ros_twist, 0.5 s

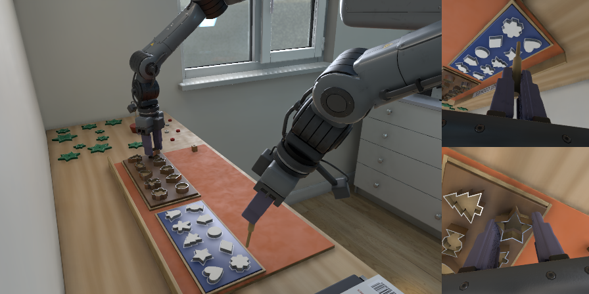R 445 -562 51, -1 0 -100, -83 -56 1, 43. L 456 63 158, 29 -41 -87, 82 57 0, 11. Base. Camera 744 485 499, -44 -81 -39, -88 48 -3

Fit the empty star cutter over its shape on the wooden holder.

right_twist: {linear: {x: -0.002, y: 0.000, z: -0.021}, angular: {x: 0.00, y: 0.00, z: 0.00}}
right_gripper: {position: 0.033}
left_twist: {linear: {x: 0.000, y: 0.000, z: 0.000}, angular: {x: 0.00, y: 0.00, z: 0.00}}
left_gripper: {position: 0.000}
cmd_vel: {linear: {x: 0.000, y: 0.000}, angular: {z: 0.000}}
